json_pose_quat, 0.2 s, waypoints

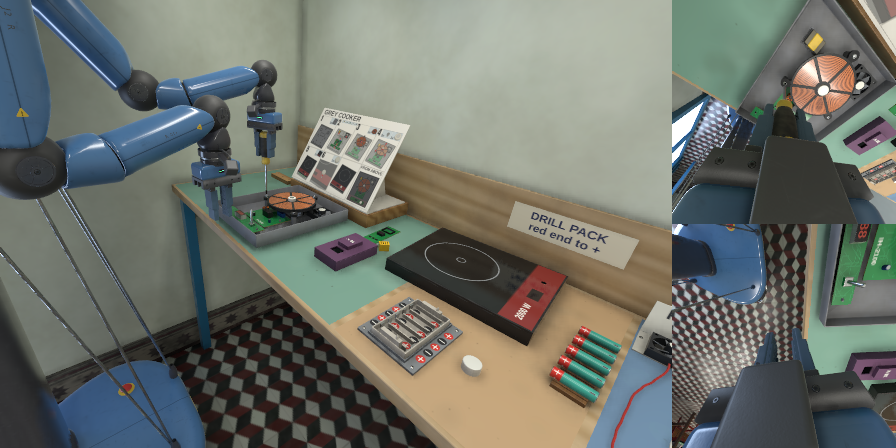R 350 -138 971, 0 0 -100, 99 15 0, 24. L 585 62 1047, 0 0 -100, 46 -89 0, 30. Base. Camera 80 -840 1295, 61 67 -43, 76 -65 7
{"right": {"position": [0.350, -0.138, 0.971], "rotation": [0.002, 0.654, 0.757, 0.001], "gripper": 0.024}, "left": {"position": [0.585, 0.062, 1.047], "rotation": [0.001, -0.971, -0.239, 0.002], "gripper": 0.030}, "base": [0.000, 0.000, 0.000]}

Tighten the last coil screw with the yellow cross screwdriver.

{"right": {"position": [0.349, -0.138, 0.972]}, "left": {"position": [0.586, 0.061, 1.048], "rotation": [0.000, -0.884, -0.467, 0.002], "gripper": 0.000}}
